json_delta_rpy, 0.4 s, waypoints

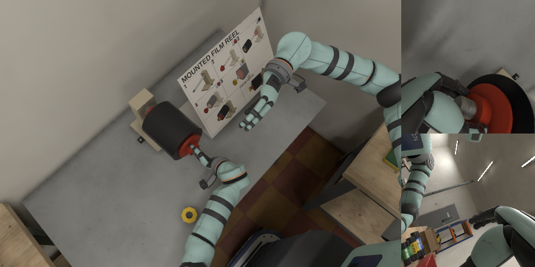R 451 -146 448, 15 79 -60, -39 60 70, 81, tips 13 -13 102, 18 91 103, 3 92 104. L 581 -74 150, 100 -2 1, -1 14 99, 36, tips 13 -14 104, 18 -63 105, 3 -63 105. Base. Camera 307 124 1053, 30 -26 -92, -72 -69 -4

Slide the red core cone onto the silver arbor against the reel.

{"right": {"position": {"x": 1.5, "y": -0.4, "z": -0.7}, "rotation": {"roll": 0.0, "pitch": 0.1, "yaw": 0.0}, "thumb": {"thumb_x": 0.1, "thumb_y": 0.7, "thumb_z": 0.5}, "index": {"index_x": -0.1, "index_y": 0.8, "index_z": -0.3}, "middle": {"middle_x": 0.1, "middle_y": 0.2, "middle_z": 0.0}}, "left": {"position": {"x": 2.2, "y": 0.5, "z": 0.9}, "rotation": {"roll": 0.1, "pitch": -0.4, "yaw": 0.0}, "grip": 0.54, "thumb": {"thumb_x": 0.0, "thumb_y": 4.2, "thumb_z": 0.0}, "index": {"index_x": -0.6, "index_y": -4.3, "index_z": -0.1}, "middle": {"middle_x": 0.1, "middle_y": -5.0, "middle_z": -0.1}}, "base": {"forward": 0.2, "left": -0.1, "turn_left": 0.0}}
